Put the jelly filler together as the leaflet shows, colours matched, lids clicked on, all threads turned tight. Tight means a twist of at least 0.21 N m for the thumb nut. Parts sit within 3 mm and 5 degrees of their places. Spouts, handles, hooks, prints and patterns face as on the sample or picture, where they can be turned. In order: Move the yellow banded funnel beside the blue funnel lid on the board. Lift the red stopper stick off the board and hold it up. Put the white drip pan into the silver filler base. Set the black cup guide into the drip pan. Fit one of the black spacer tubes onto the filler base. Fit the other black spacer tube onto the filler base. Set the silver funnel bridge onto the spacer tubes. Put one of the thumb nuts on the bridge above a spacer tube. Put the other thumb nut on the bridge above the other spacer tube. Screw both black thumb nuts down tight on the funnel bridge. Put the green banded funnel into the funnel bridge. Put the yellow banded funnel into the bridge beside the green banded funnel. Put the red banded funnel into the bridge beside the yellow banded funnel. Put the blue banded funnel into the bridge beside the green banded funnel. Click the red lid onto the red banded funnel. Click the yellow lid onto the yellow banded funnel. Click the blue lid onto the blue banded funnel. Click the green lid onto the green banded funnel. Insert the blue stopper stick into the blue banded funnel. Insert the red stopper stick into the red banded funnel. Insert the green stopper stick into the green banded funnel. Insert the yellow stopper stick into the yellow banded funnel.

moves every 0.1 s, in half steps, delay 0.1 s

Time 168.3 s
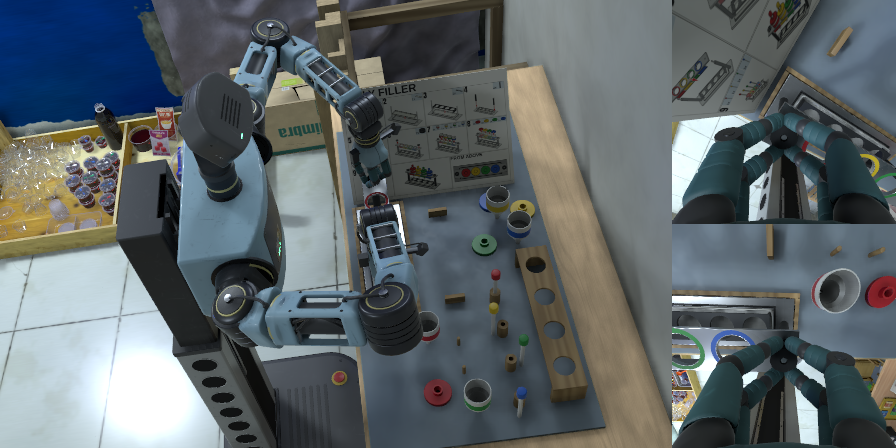C553 R478868483499600500491500400001t519492631i519509631m481508631r481492630e483784412 L472869561500600500540500408000t519507629i519494630m481493629r481507630e419804615

R498500498500646498500r500501500 L498498498500646500500m500506498r500493497
R498500498500646498500i500500499m500499500r500499500 L498498498500646500500t500498499i500505498m500505498r500494498
R498500498500646500500 L498498498500646500500t500499500i500503499m500503499r500496498
R498500498500646500500 L498498498500646500500i500502499m500502499r500497499
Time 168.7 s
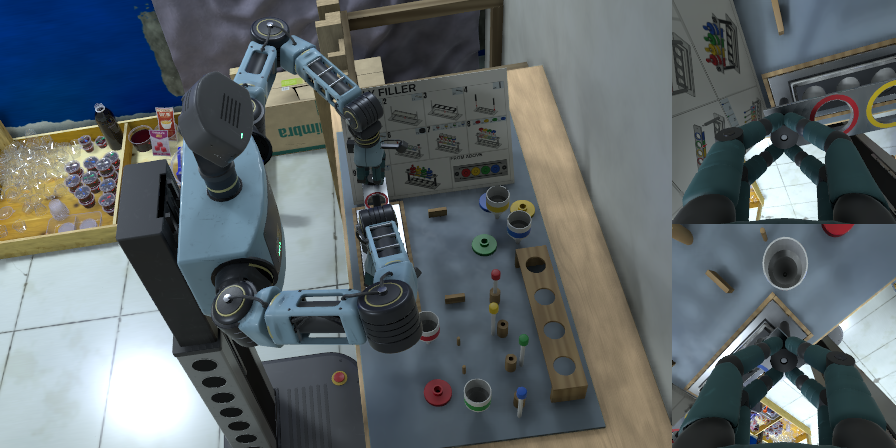C553 R478868483500600500423500437002t518491631i519509630m481509631r481492631e483783413 L472869561500600500463500407000t519507630i519493630m481492630r481508631e420804615

R498500498500648500500i500500501m500500499e500492506 L496498498500646500500t499500500i500501499m500501499r500498499
R498500498500648500500 L496500498500648500500i500501500m500501500r500498499
R498500498500648500500 L498500498500648500500t499501500i500501500m500501500r500499499
R498500498500646500500e498486506 L498498498500648500500m500501500
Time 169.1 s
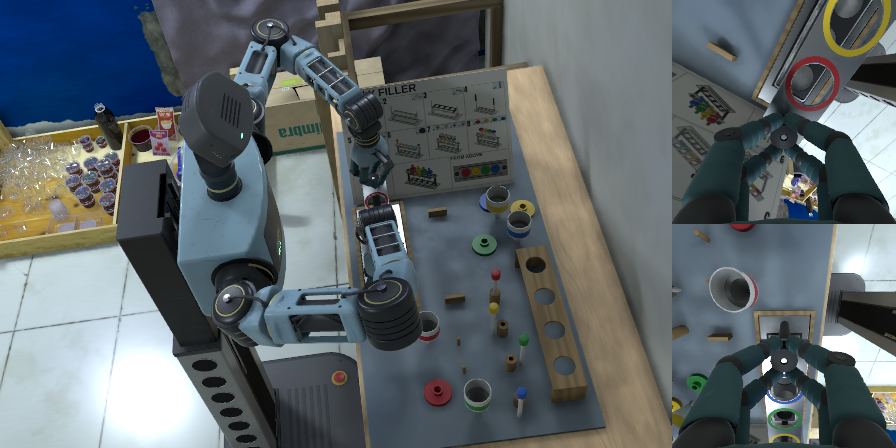C553 R478868483500600500401500512002t518491631i519509631m481509631r481492630e483782413 L472869561500600500407500462000t519507630i519492631m481491630r481508631e420804615

R498500498500646500500 L498498498500646500500t500501501i500501500m500501500
R498500498500646500500t500498500i500502500m500501501r500498501 L498500498500646500500t500503501i500498500m500498500r500501500e504498500
R498500498500640500500t500495500i500504500m500504501r500495501 L498500498500640500500t500506501i500494501m500495501r500505501
R498500498500602500500t500493500i500506500m500506501r500493501 L498500498500602500500t500508501i500492501m500493501r500507501
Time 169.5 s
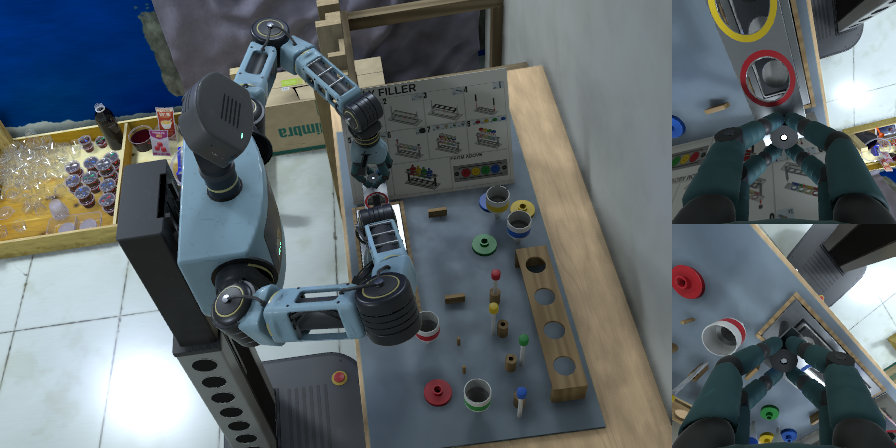C553 R478869483500600499445501584006t519489631i519511631m481510631r481490631e483780415 L472869561500600500412500547004t519511631i519490631m481490630r481510631e420804615

R498500498502560500500i500507500m500507500r500492500 L498498498500560500500t500507501i500492501m500493501r500507501
Rr500493500 Lt500504500i500494500m500493500r500505500
Ri500502500r500496500 Li500498500
Rm500501500r500499500 Lm500499500
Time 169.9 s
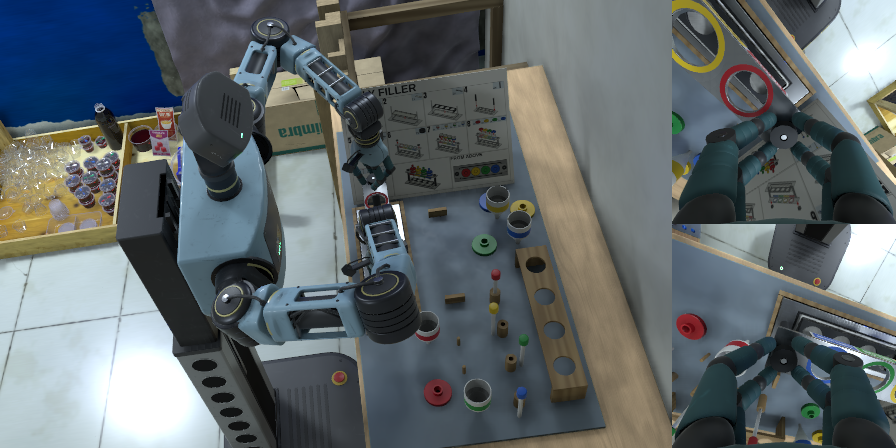C553 R478869483500600500461500592016t519484631i519516631m481516631r481483631e482780415 L472869561500600500421500562016t519516631i519484631m481483631r481516631e420804615

R498498498r500501500
R498498498500492500500 L498500498500492498500
R498498498500454500500 L498500498500454500500
R498498498500410500500 L496500498500410500500
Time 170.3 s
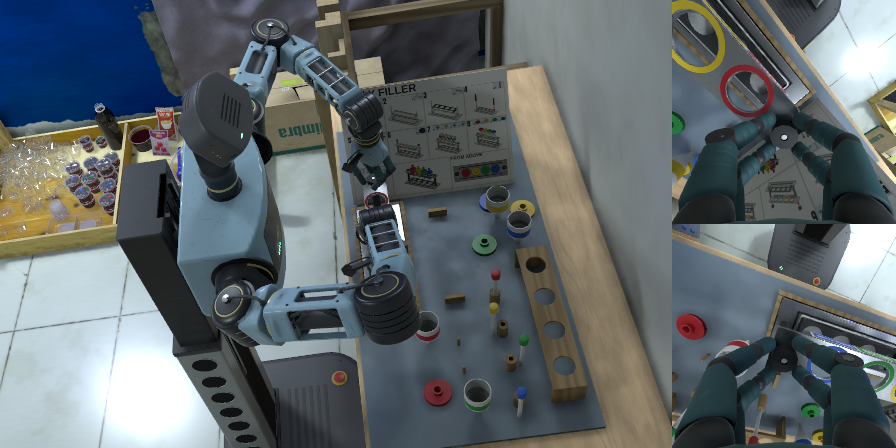C553 R478868483500600500450500587016t519484631i519516631m481516631r481484631e482780414 L472869561500600500415500552017t519516631i519484631m481484631r481516631e420804615

R498500498500374498500 L498498498500374500500
R498500498500358498500 L498498498500358500500
R498500498500352500500e502508498 L498498498500352500500
R498500498500348500500 L498498498500348500500
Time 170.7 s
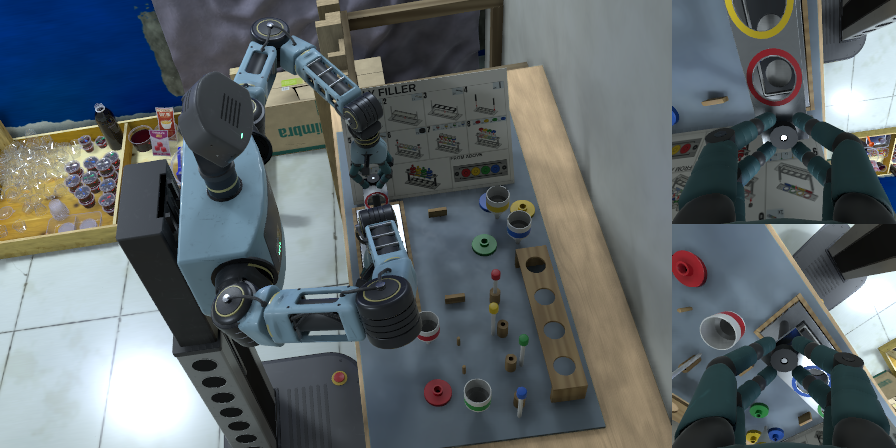C553 R478869483500600500408500539016t519484631i519516631m481516631r481484631e483782413 L472869561500600500401500490017t519516631i519484631m481484631r481517631e420804615

R498498498500348500500 L498498498500348500500
R498500498500348498500 L498500498500348500500
R498500498500348498500 L498500498500348500500
R498500498500348500500e500504498 L498498498500348500500
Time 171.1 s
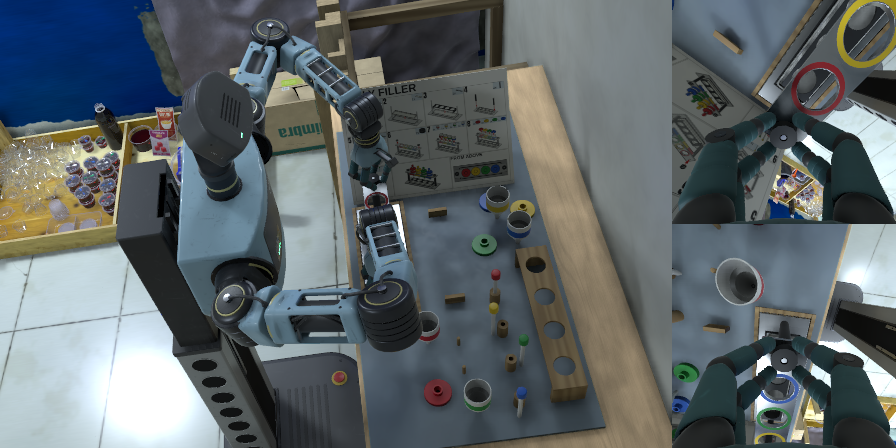C553 R478869483500600500414500449016t519484631i519516631m481516631r481484631e483783413 L472869561500600500449500414017t519516631i519484631m481484631r481517631e419804615

R498498498500348500500 L498498498500348500500e504496500
R498498498500348500500 L498498500500348500500
R498498498500348500500 L498498500500348500500
R498500498500348500500 L498500498500348500500
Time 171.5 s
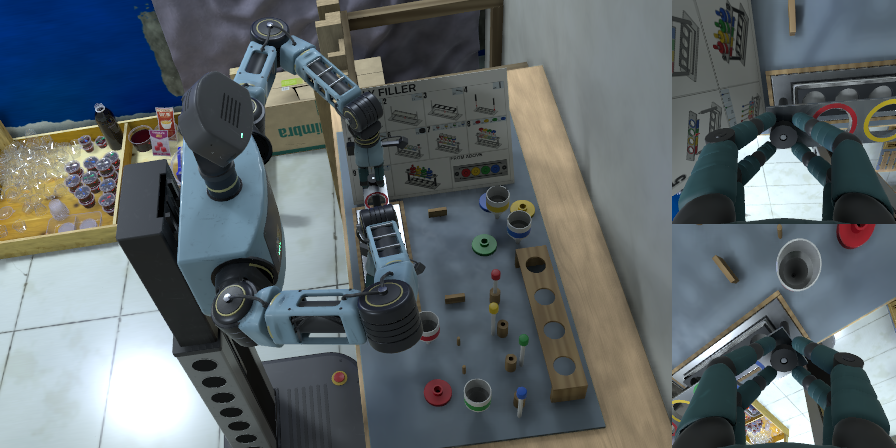C553 R478868483499600500469500405016t519484631i519516631m481516631r481484631e483784413 L472869561500600499519500402017t519516631i519484631m481484631r481517631e419804615

R498500498500348500500 L498500498500348500500
R498500498502348500500 L498498498500348500500
R498500498502348500500e500506498 L498498498500348500500
R498500498502348500500 L496498498500348502500
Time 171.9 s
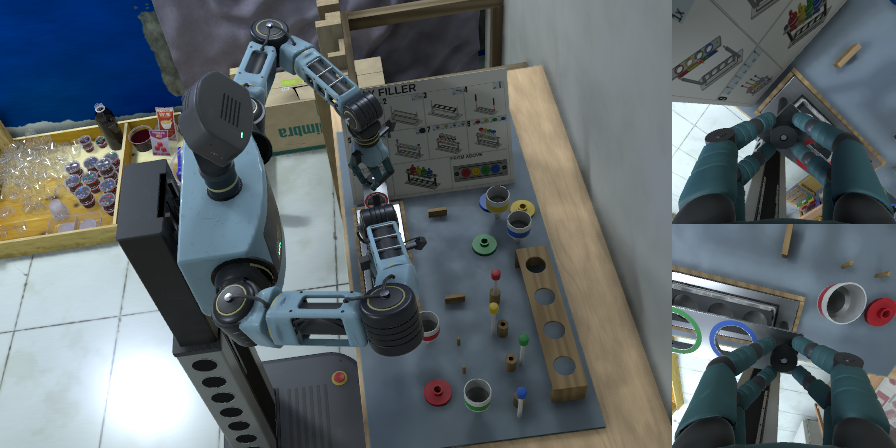C553 R478869483499600500558500419016t519484631i519516631m481516631r481484631e483786412 L472869561500600500590499457017t519516631i519484631m481484631r481517631e419804615

R498498498500348500500 L498498498500348502500
R498498498500348500500 L498498498500348500500
R498498498500348500500 L498500498500348500500e506496500
R498500498500348500500 L498500498500348500500
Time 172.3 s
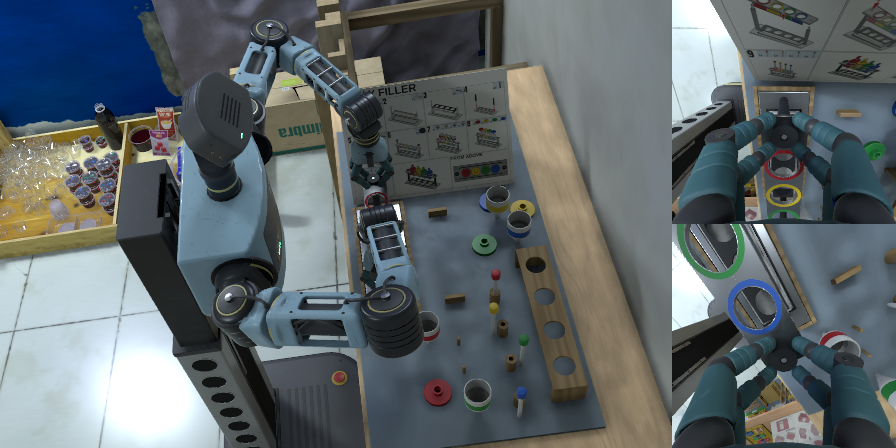C553 R478868483499600499597501478016t519484631i519516631m481516631r481484631e484787412 L472869561500600500596500527017t519516631i519484631m481484631r481517631e419804615

R498500498500348500500e500500498 L498498498500348500500
R498500498500348500500 L498498498500348500500
R498500498500348500500 L498498498500348500500
R498500498500348500500t500505500i500495500m500495500r500504500 L498500498500348500500t500495500i500506500m500505500r500495500
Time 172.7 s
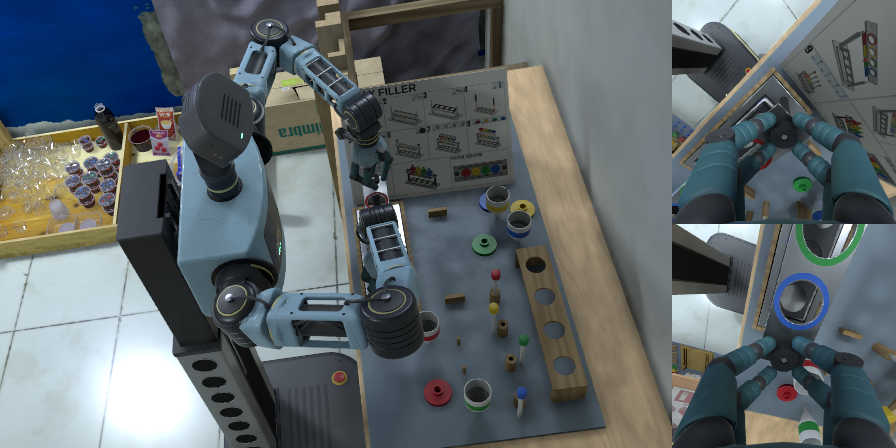C553 R478868483500600499582501557016t519484631i519516631m481516631r481484631e484787412 L472869561501600500545500589017t519516631i519484631m481484631r481517631e419804615

R498500498500348500500e500500496 L498500498500348500500
R498500498500358500500t500505500i500495500m500495500r500504500 L498498498500358500500t500495500i500506500m500505500r500495500
R498498498500416500500t500501500i500499500m500499500r500501500 L498498498500416500500i500504499m500503499r500497499
R498498498500486500500t500505498i500491496m500492496r500508497 L498498498500486500500t500493497i500512495m500512495r500488495
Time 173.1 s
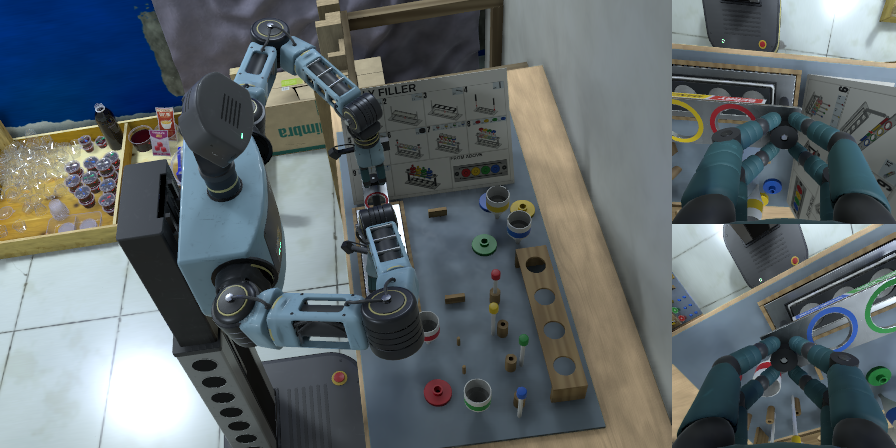C553 R478869483500600499522500597008t519489631i519513631m481512631r481488631e484787412 L472869561500600501473500596005t519511631i519490631m481488631r481511631e420804615

R498500498500556500500t500511494i500481491m500483491r500517492 L498498498500556500500t500487494i500520489m500521490r500480490
R498500498500604500500t500510495i500482491m500484492 L498498498500604500500t500491496i500514493m500514494r500486494
R498498498500630500500m500487494r500513494e500496502 L498498498500630500500
R498496498500640500500t500509495i500483491m500486493r500513493 L498496498500642500500i500511495
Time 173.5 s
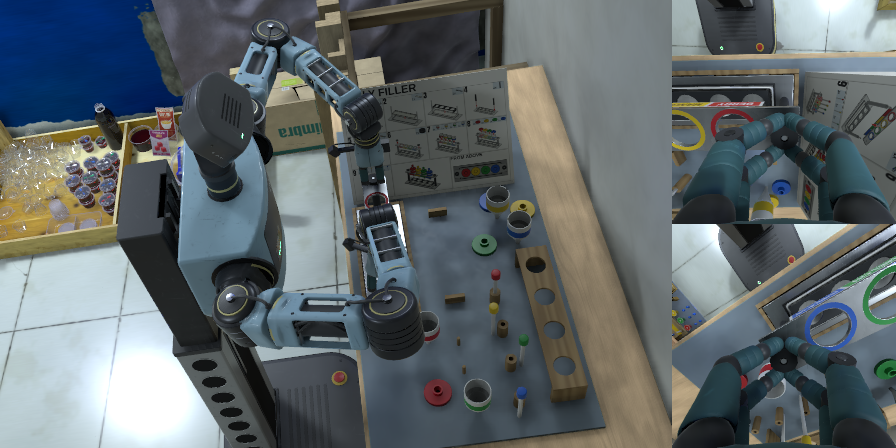C553 R479869483500600499567501574000t519492629i519509629m481507629r481493629e484788412 L472869561500600500523500597000t519506629i519494629m481493629r481508630e419805615

R496498498500644500500t500511494i500481489m500483491r500516491 L498496498500644500500
R496498498500646500500t500512494i500480489m500482490r500517490 L498498498500646500500i500510495r500489495e504496500
R496496498502646498500t499513494i500480489m500481489r500519489 L498498498500646500500t499496499i500510496m500509496r500490496
R498496498502646498500i500480489m500481489r500519489e498492500 L498498498500646498500i500509496m500508496r500491496
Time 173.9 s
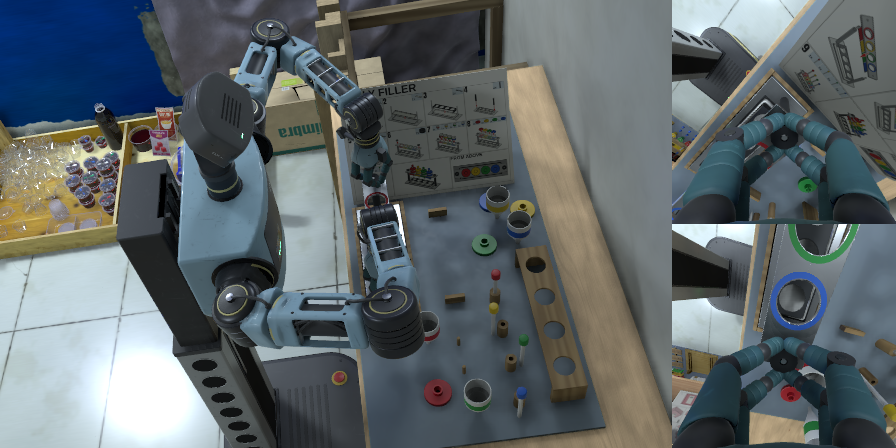C553 R478869483499600499599501515000t519493628i519507629m481506628r481494628e484787412 L472869561500600500580500560000t519507629i519494630m481493629r481508630e419804615

R498496498500648498500 L498498498500646498500i500508497m500508497
R498496498500648500500i500479488r500519489 L498498498500648498500t500497499i500507497m500507497r500493497
R498496498500648500500t500512494i500480489r500518490 L498498498500648500500t500498499i500505498m500505498r500494498
R498496498502646500500i500481489m500482490e498492500 L498498498500648500500i500504498m500504498r500496498
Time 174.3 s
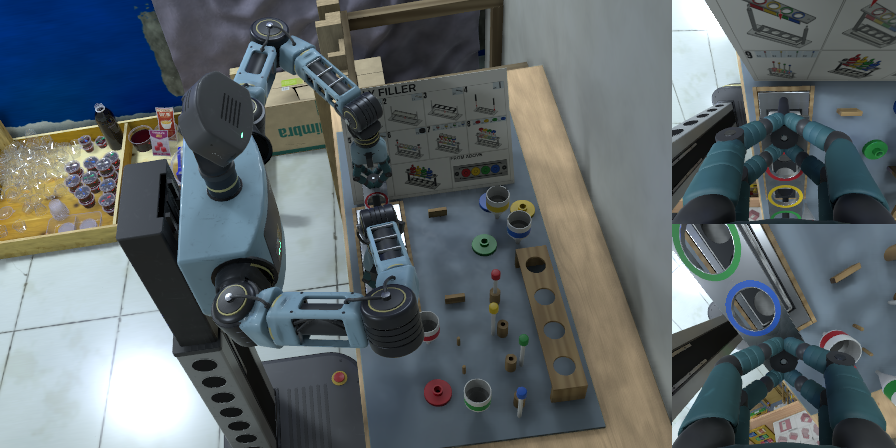C553 R478869483499600499579500439000t519493629i519506629m481506628r481494628e484787412 L472869561500600499599500485000t519507630i519493630m481493630r481508630e419804615

R498496498500646500500t500511495i500482490m500483491r500517491 L498498498500646500500t500499500i500502499m500503499r500497499
R498496498500646500500 L498498498500646498500m500502499r500497499
R498496498500648500500t499510495i500483491m500484491r500516491 L498498498500646498500t499500500i500502499
R498498498500648498500e498490502 L498498498500648498500m500502499r500497499
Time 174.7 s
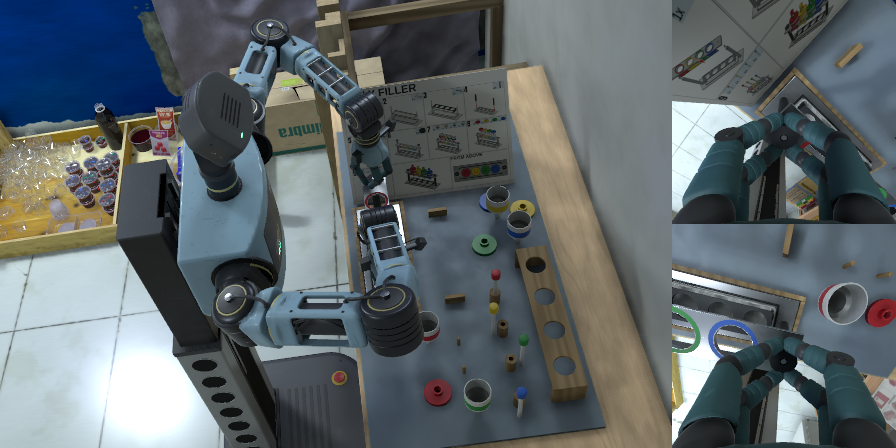C553 R478869483499600500512500401000t519493629i519507629m481506629r481494629e483786412 L472869561500600500558500419000t519507630i519492631m481492630r481509630e419804615

R498498498500648498500t499510496i500484492m500485492r500515492 L498498498500648500500i500501500m500502500r500498500e504496502
R498498498500646500500t500509496i500485492m500486493r500514493 L496498498500648500500
R498496498500646500500 L496498496500646500500i500502499r500498499
R498498498500646500500i500485493r500513494 L496500496500646500500i500501499r500498499
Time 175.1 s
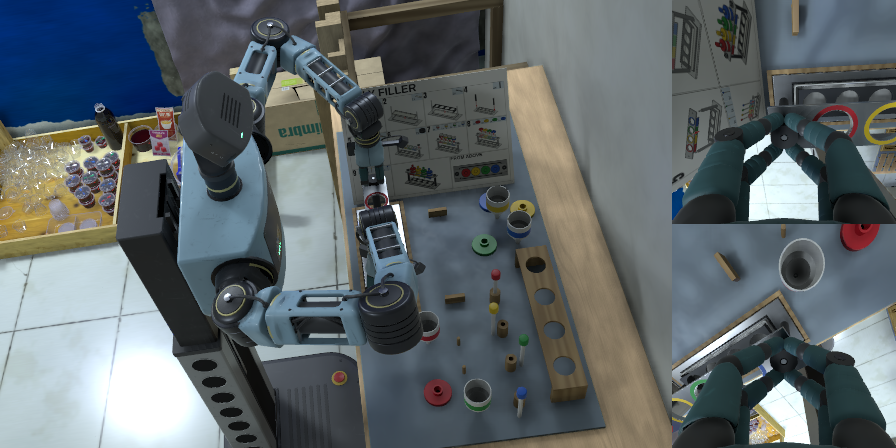C553 R478869483500600501429500429000t519493629i519507629m481506629r481493629e483784412 L472869561499600500472500404000t518508630i519492631m481491631r481509631e420804615

R498498498500648500500t499508496i500486493m500488494r500512494e498488504 L498500498500646498500m500501499
R498498498500648500500t499507497i500487494r500512495 L498500498500648498500t500500501r500499500
R498498498500648500500i500488494m500489495r500511495 L498498498500648498500i500501500
R498498498500646500500t500506497r500510495 L498498498500646500500
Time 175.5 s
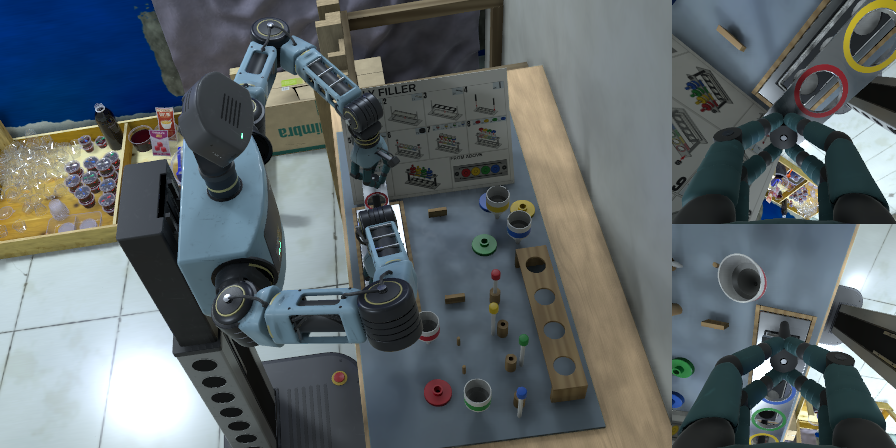C553 R478869483500600500400500492000t519493629i519507630m481506629r481493629e483783413 L472869561500600500417500445000t519508631i519491631m481491630r481509631e420804615

R498498498500646500500i500489495m500490496 L498500498500646500500m500502500
R498498498500646500500t500505498i500492496m500493497r500507497 L498500498500646500500t500501500e506494500
R498498496500646500500t500502500i500497499m500497499r500502499 L498500498500648500500t500502500i500499500m500499500r500500499
R498498496500640500500t500499500i500501500m500501500r500499500e498488506 L498500498500640500500t500506500i500495500m500496500r500504500
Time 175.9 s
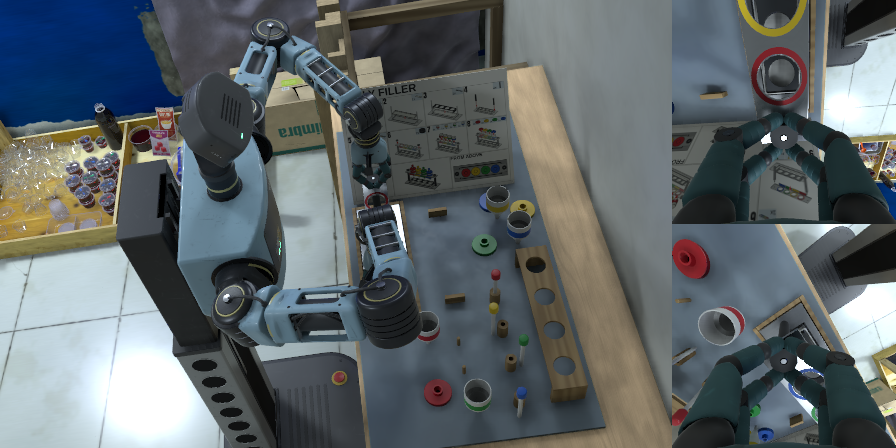C553 R478869483501600500424500565000t519493630i519508630m481507629r481493629e483782414 L472869561500600500402500521001t519508631i519491631m481491631r481509631e420803615

R498498496500602500500t500497500i500503500m500503500r500497500 L498500498502602500500t500508500i500493500m500493500r500506500
R498498498500560500500t500496500i500504500m500504500r500496500 L498498498502560500500i500493500r500506500
Li500494500m500493501
Ri500502500m500504500 Li500497500r500502500
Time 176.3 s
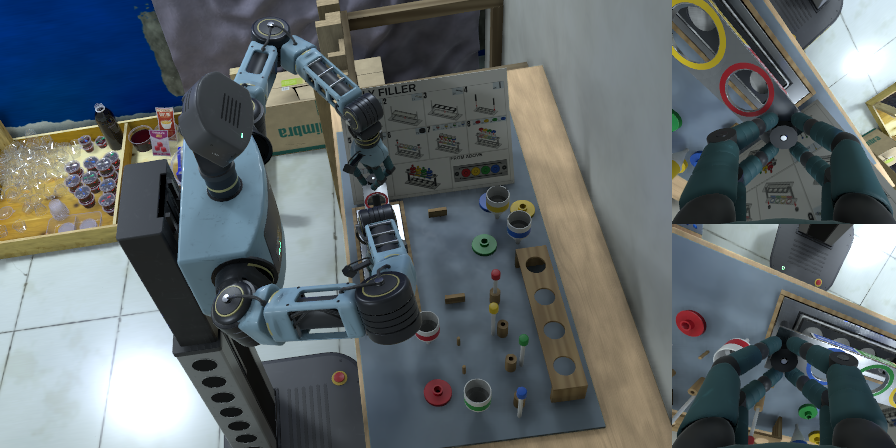C553 R479869483501600499460501592006t519489630i519511630m481509629r481490629e483780415 L472869561500600500421499561015t519516631i519485631m481485631r481515631e420804615

Ri500502500r500497500 L496498498i500499500m500499500
Rm500503500
R498500498500492500500 L498500500500492500500
R498500498500454500500 L498500498500454500500
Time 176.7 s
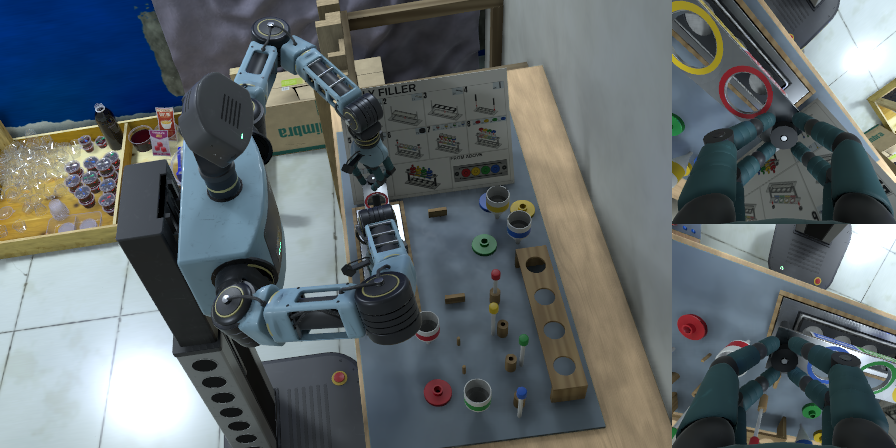C553 R478869483501600499459501591009t519488630i519513630m481512629r481487629e483780415 L472869561500600501420499560017t519516631i519483631m481483631r481516631e420804615

R498500498500410500500m500499500r500501500 L498498498500408500500
R498500498500374500500t500499500m500499500r500501500 L498498498500374498500
R498500498500358500500t499498500i500501500m500501501r500499501e502510494 L498498498500358498500
R496500498500352500500 L498498498500352498500
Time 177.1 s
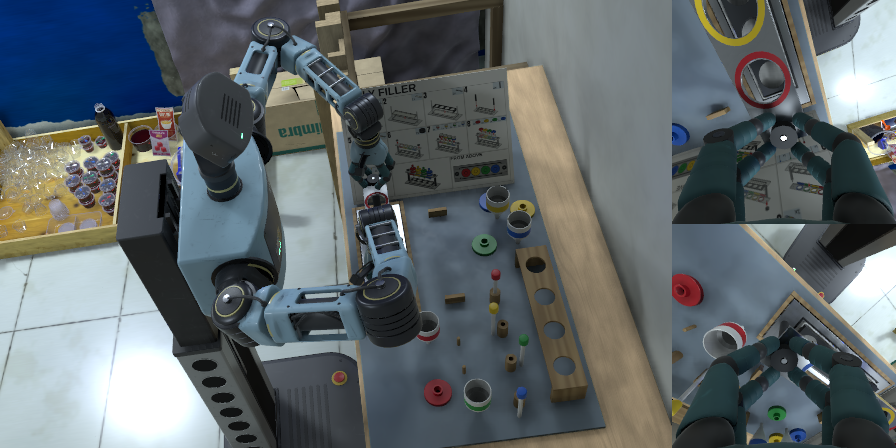C553 R479869483500600500417500556010t519487630i519513630m481512629r481488629e483782414 L472869561500600500400500510017t519516631i519483631m481484631r481516631e420804615

R496498498500350500500m500502501 L498498498500350500500
R498498498500348500500m500502501 L498500498500348500500
R498498498500348500500t500499500e500504496 L498500498500348500500
R498500498500348500500r500499500 L498498498500348500500
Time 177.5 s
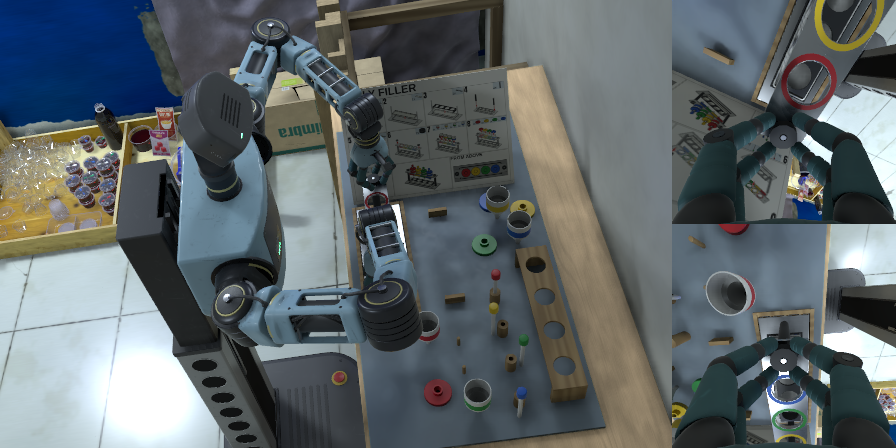C553 R478869483500600500403500478012t518486630i519514630m481513630r481486630e483783413 L472869561500600500425500434017t519516631i519483631m481484631r481516631e420804615

R498500498500348500500t500499501i500501501m500502501 L498498498500348500500
R498500498500348500500t500499501i500502501r500498501 L498498498500348500500
R498500498500348500500t500499501 L498498498500348500500e502494502
R498498498502348500500 L498498498500348500500
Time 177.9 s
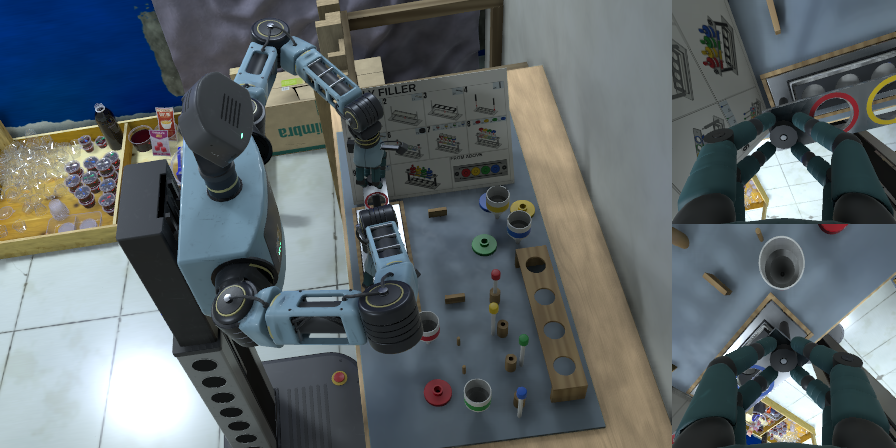C553 R478869483500600500460500408015t518485631i519515631m481515631r481485631e483785413 L472869561499600500509500400017t519516631i519483631m481484631r481516631e420804615

R498498498502348500500m500501500e500504498 L498498498500348500500
R498500498500348500500 L498500498500348500500
R498500498500348500500 L498500498500348500500
R498500498500348500500 L498500498502348500500
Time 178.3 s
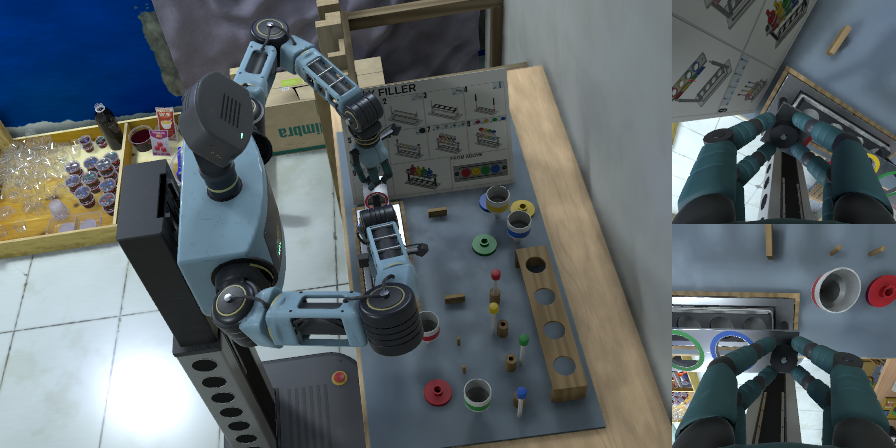C553 R478869483499600500531500405015t518484631i519516631m481516631r481484631e483786412 L472869561500600499573500431017t519516631i519483631m481484631r481516631e419804615

R498498498500348500500 L498498498502348500500
R498498498502348500500e500504500 L498498498500348500500
R498500498502348500500 L498498498500348500500
R498500498502348500500 L498498498500348500500
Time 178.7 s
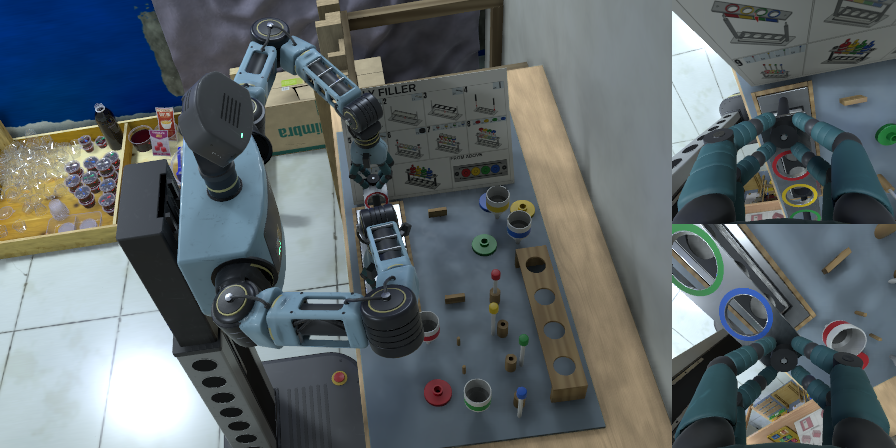C553 R478869483499600500595501468015t518484631i519516631m481516631r481484631e484786412 L472869561500600500599500517017t519516631i519483631m481484631r481516631e419804615

R498500498500348500500 L498498498500348500500
R498498498500346500500e500500498 L498500498500348500500
R498500498500348500500 L498500498500348500500
R498500498500348500500 L498498498500348500500e506496500
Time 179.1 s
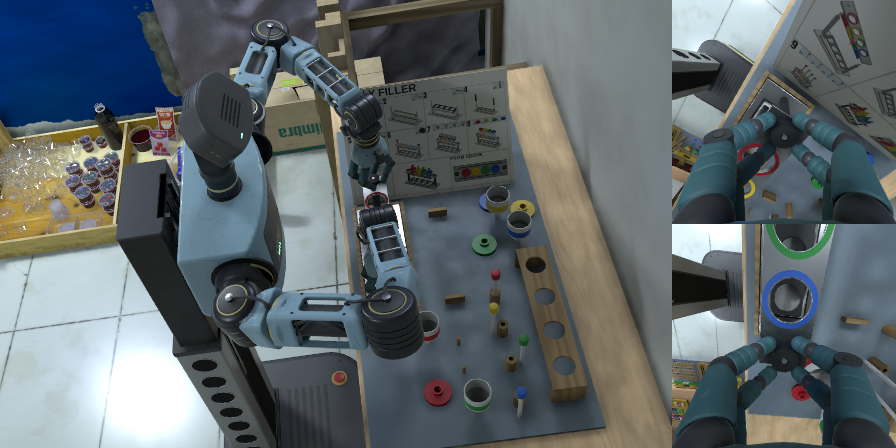C553 R478869483500600499588501548015t518484631i519516631m481516631r481484631e484787412 L472869561500600500554500584017t519516631i519483631m481484631r481516631e419804615

R498500498500348500500t500505500i500495500m500495500r500505500 L498498498500348500500t500495500i500504500m500505500r500496500
R498498498500348500500 L498498498500348500500
R498498498500358500500t500505500m500495500r500505500 L498500498500358500500t500495500i500504500r500496500
R498500498500416500500t500503499i500496499m500496499r500504499 L498500498500416500500t500497500i500504500m500504500r500496500
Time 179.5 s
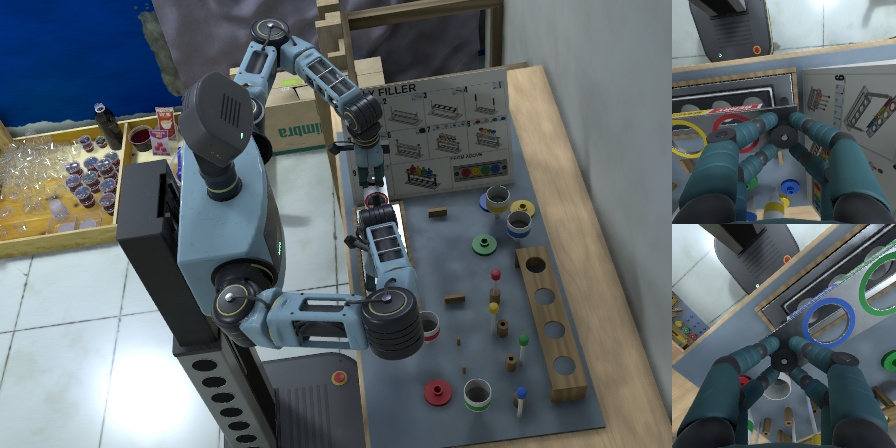C553 R478869483500600499527501596006t519489631i519511631m481512631r481489631e484788412 L472869561500600501477500597008t519511631i519487631m481488631r481512631e420804615

R498500498500478500500t500509496i500488495m500487495r500513495 L498498498500478500500t500496498i500506498m500507498r500494498
R498500498500512500500t500513494i500481491m500480491r500519491e500494502 L498498498500512500500t500488495i500518492m500518492r500483492
Rt500511495i500484492m500483492r500516492 Lt500487494i500518491m500519491r500482491
Rt500507497i500488495m500487494r500512494 Lt500491496i500513494m500514493r500485493
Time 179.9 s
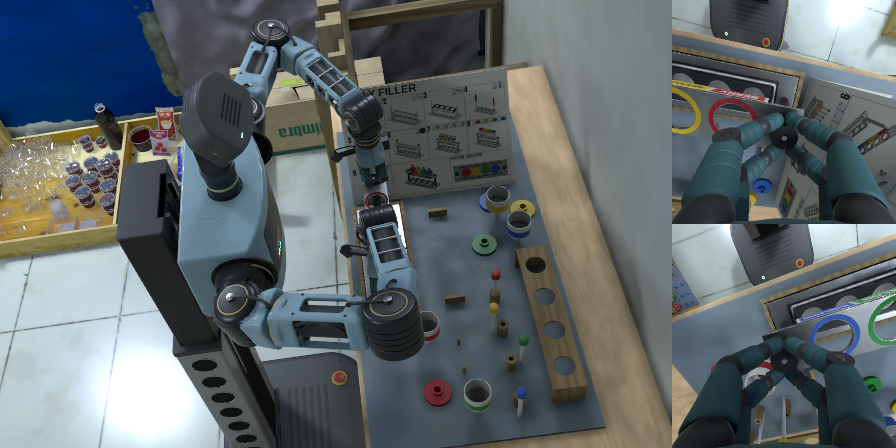C553 R478869483500600499526501597000t519493629i519507629m481507630r481494630e484788412 L472869561500600500476500597000t519506629i519493629m481493630r481507629e420804615

Rt500505498i500491496m500491496r500509496 Lt500494497i500510495m500511494r500488494
Rt500504499i500494497m500493497r500507497 Lt499495498i500508497m500509496r500490496
Rt500503499i500495498m500494497r500505498 Lt499496499i500506498m500507497r500492497
Rt500502499i500496498m500496498r500504498 Lt499497499i500505498r500493497
R498498498t500501500i500497499m500497499r500503499 Lt500497499i500505498m500506497r500494497
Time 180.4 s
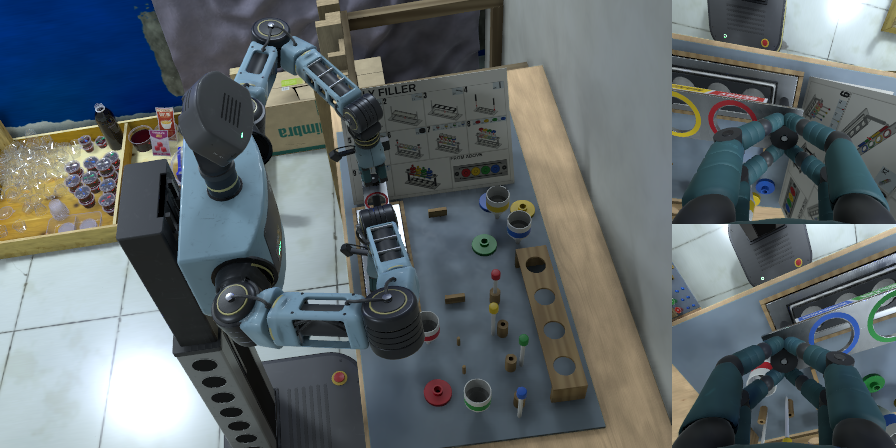C553 R478869483500600499527501596000t519492630i519508630m481509631r481492630e484787412 L472869561500600500478500598000t519507630i519493630m481493630r481508630e420804615

Ri500498499m500497499r500502499 Lt500498499i500504498m500505498r500495498
R498498496t499501500m500498499 L498496496i500503499m500504499r500496499
Rt499500500i500499500r500501500 Lt500499500i500502500m500503499r500496499
Ri500499500 Lm500503499r500497499
Ri500499500m500499500r500501500
Rr500500499 Lr500496499
Ri500499500 Lt499499499i500501499m500502499
Rr500499500 Lr500497499
R498498498500524500500i500499500 L496498498500524500500t499500500i500499500m500501500r500498499
R498498498500566500500t500499500i500500499 L498498498500568500500
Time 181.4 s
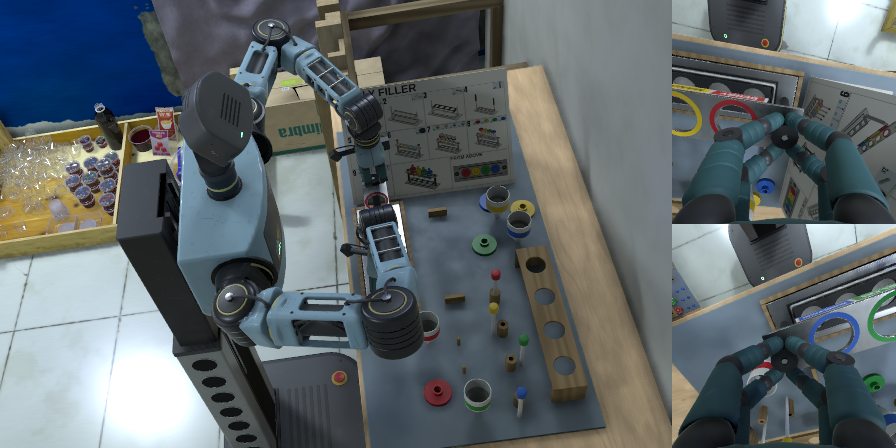C553 R478869483500600499527501596001t519492631i519509631m481510631r481492630e484787412 L472869561500600500478500598000t519508630i519492630m481492631r481509631e420804615

R498498498500606498500 L498498498500606500500t500499500i500501500m500502499r500497499
R498498496500632498500 L498498498500632500500
R498498496500642498500t500501500i500499500m500498499r500501500e500498500 L498498498500642500500i500501500m500501499r500498499
R498498496502646500500t500502499i500496499m500496498r500504499 L498498498500646500500
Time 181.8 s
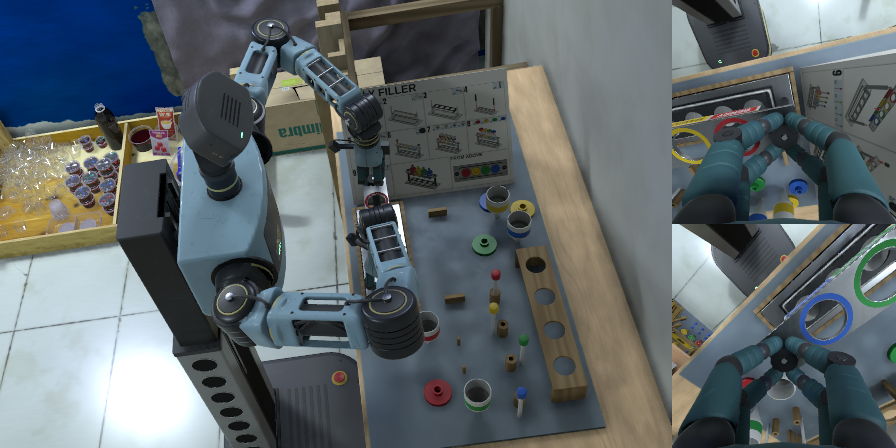C553 R478869483500600499573501568002t519491631i519509630m481509631r481491631e484788412 L472869561500600500532500595000t519508631i519492630m481492631r481509631e420804615

R498498496502646500500t500503499m500495498r500505498e498494502 L498498496500646500500t499500500i500499500m500501500
R498500496500646500500t500502499r500503499 L498498496500646498500m500501500r500499500
R498498496500646500500i500498499m500497499r500502499 L498498496500646498500
R498498496500646500500t499501500m500498499r500501499 L498498496500646498500
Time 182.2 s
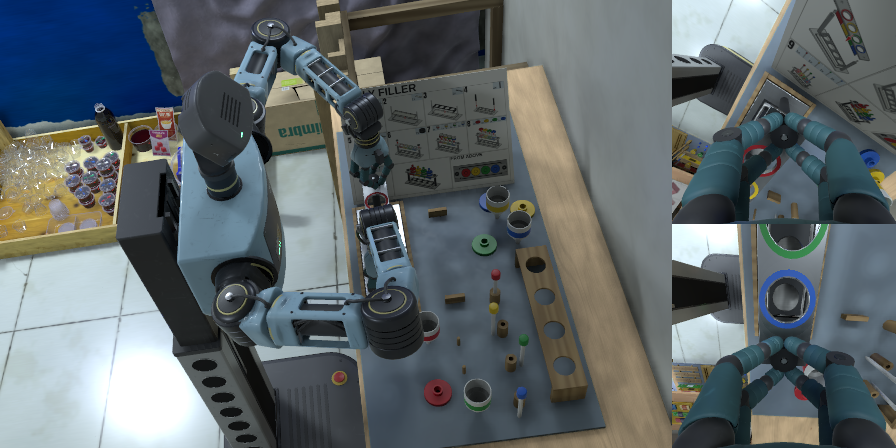C553 R478869483499600499599500485000t519492630i519508630m481508631r481492630e484787412 L472869561500600500594500534001t519508631i519491630m481491631r481509631e419804615

R498498496500648500500t499500500i500499500r500501500e498490502 L498498496500648500500
R498498496500648500500m500499500 L498498496500648500500e504494502
R498498496500646498500i500500501r500501500 L498498496500648500500t500501500
R496498496500646498500 L496498496500646498500
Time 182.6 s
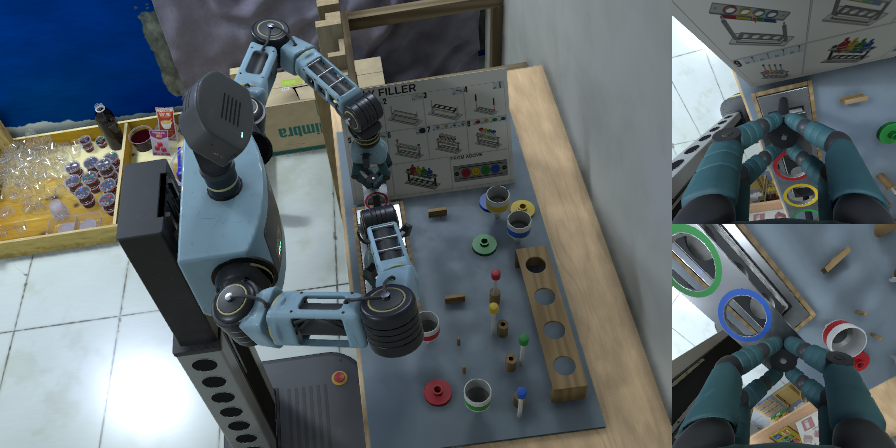C553 R478869483499600500566500425001t519491631i519508630m481509631r481492631e483785412 L472869561500600499594500465002t519508631i519491631m481491631r481509631e420804615

R496500498500646500500i500501500m500499500 L496498496500646498500m500501499
R498500498500648500500t500501500 L496498496500646498500
R498500498500648500500r500500499 L498498496500648500500t499500500i500501500
R498500496500646500500e500494504 L498498496500648500500t500499500i500502499m500503499r500498499
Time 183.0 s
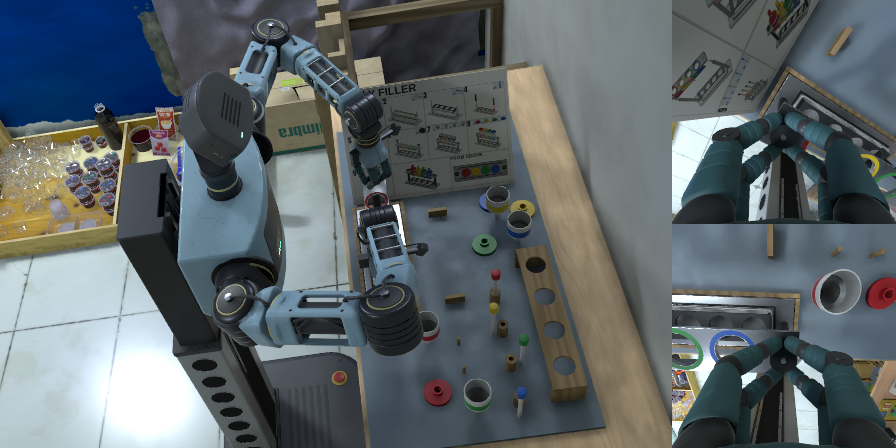C553 R478869483499600500492500400001t519491631i519508631m481509631r481492631e483785412 L472869561500600499541500409002t519508630i519490631m481491631r481509631e420804615

R498500496500646500500m500500499 L498498498500648500500i500503499m500504499r500497499
R498498496500646500500 L498498498500646498500
R498498498500646500500r500501500 L498498498500646498500i500502499m500503499r500498499
R498498498500648500500e498488506 L498498496500646498500m500502499
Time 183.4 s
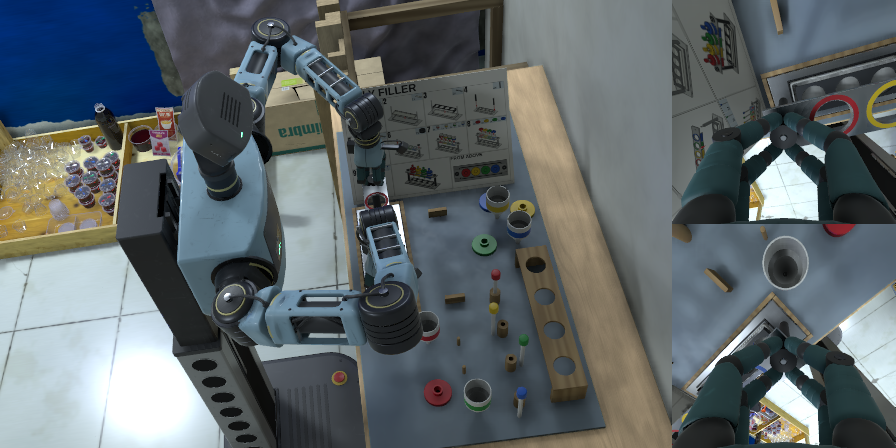C553 R478869483500600500423500436001t519491631i519508630m481509631r481491630e483784412 L472869561500600500462500407001t519507630i519491631m481492631r481509631e420804615

R498498496500648500500m500499500 L498498496500648500500t500501500m500501499r500499499e504496502
R498498496500648500500 L498498496502648500500i500501500
R498500496500646500500 L498498496502648500500t499501501
R498500496500646500500 L498498496500648500500m500499501r500498500
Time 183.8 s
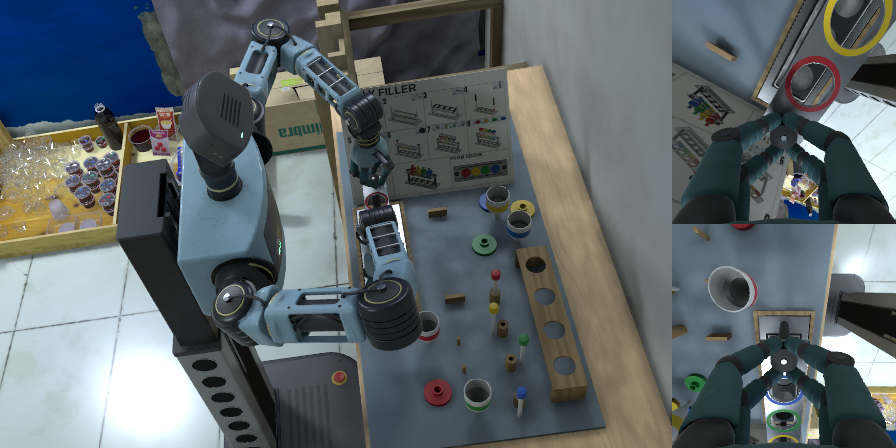C553 R478869483500600500401500511001t519491631i519508631m481510631r481492630e483782413 L472869561500600500407500462000t519506630i519490631m481493630r481510631e420804615

R498498496500646500500 L496498496500648500500
R498498498500646500500 L496498496500648500500m500498501
R498498498500624500500 L496498496500624500500
R498498498500472500500 L498498498500472500500
